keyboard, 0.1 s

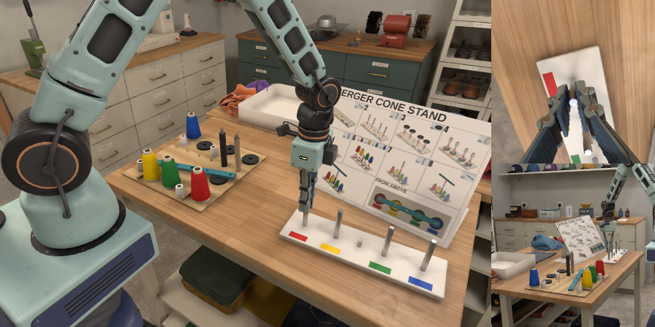R 132 505 605, 0 100 0, 50 0 86, 10. Base. Camera 597, -1 54 84, 100 3 0

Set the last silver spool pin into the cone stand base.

> e12 x10
